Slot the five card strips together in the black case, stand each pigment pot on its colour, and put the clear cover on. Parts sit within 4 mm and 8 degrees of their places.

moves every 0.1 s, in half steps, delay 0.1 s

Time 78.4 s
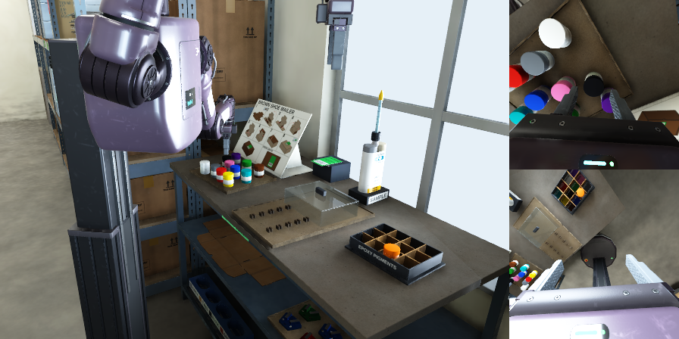C521 R541522467500600500488500401110e465450422 L470634662500600500504500600056e460581572

hold
hold
L498514496500498500500
L498532496
L500536497
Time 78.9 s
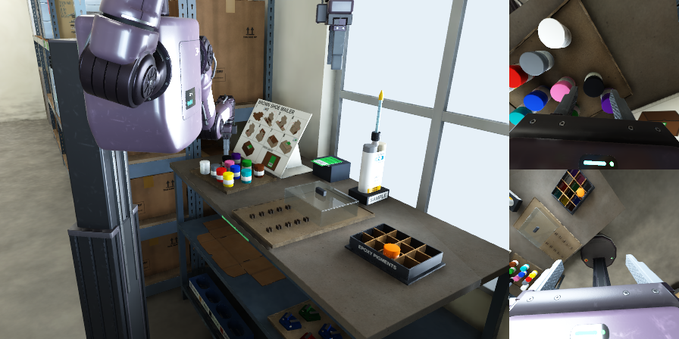C521 R541522467500600500488500401110e465450422 L470635661500600500503500600056e460581571

L500530497500500500478
L498518499
L498506499
hold
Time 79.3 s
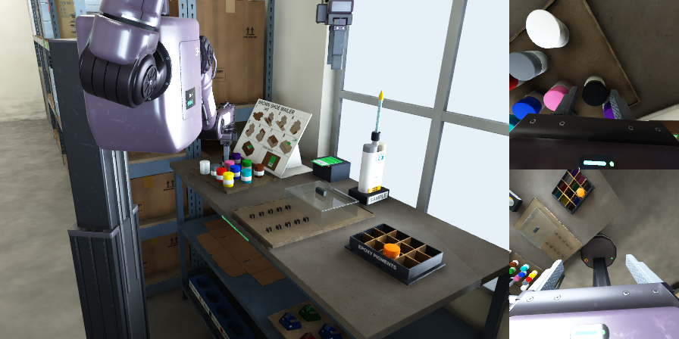C521 R541522467500600500488500401110e465450422 L471642661500600500503500600051e461581571

hold
hold
L498498499500500497492
hold
L497498497500500500500
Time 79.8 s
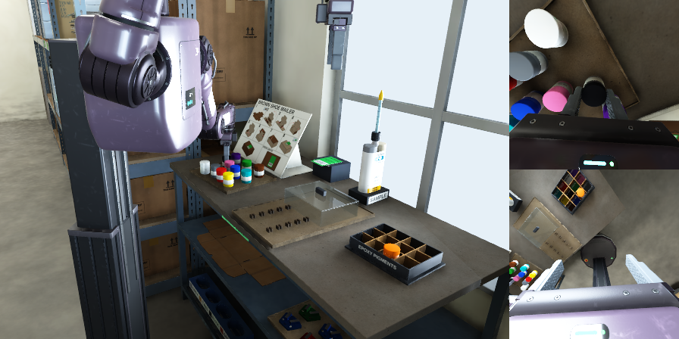C521 R541522467500600500488500401110e465450422 L471642661500600500503500600041e461581572

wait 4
L500498497
hold
hold
hold
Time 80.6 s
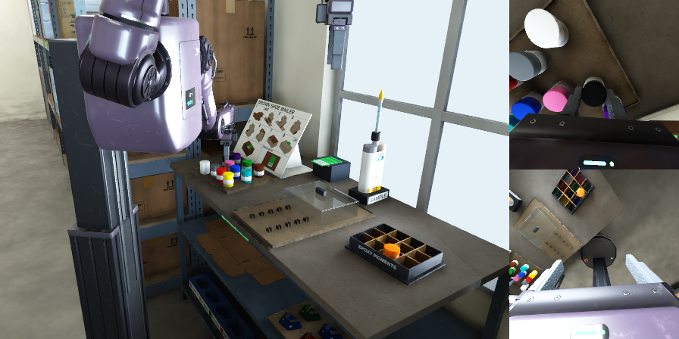C521 R540522467500600500488500401110e465450422 L471642661500600500503500600041e461581571

L497474497500504500490
L499448494500508500500
L507428482500514500500
L516420464500522500500
